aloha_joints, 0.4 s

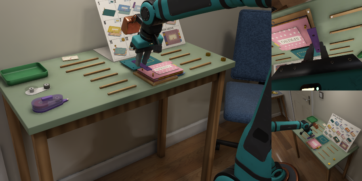R joints 14 -13 124 0 48 2, 567 -124 868, 35 -9 -93, 26 97 1, 21. Camera -173 749 1340, 59 -67 -46, -75 -66 0
[0.238, -0.229, 2.161, -0.005, 0.835, 0.028, 0.19]

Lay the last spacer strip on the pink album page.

[0.279, -0.247, 2.198, 0.006, 0.820, -0.019, 0.09]
